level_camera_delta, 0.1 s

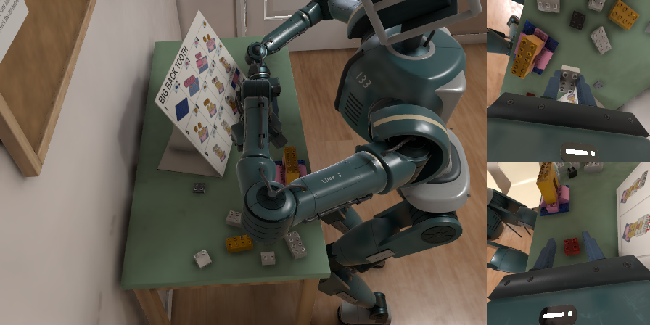R 38 925 971, 13 51 -85, -99 1 -14, 51. L 6 832 731, -1 100 0, -92 -1 -39, 30. Base. Camera 1694, -2 76 65, 100 3 0

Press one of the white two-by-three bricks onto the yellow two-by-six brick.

R500499500 L544492540500526500489 B500500500
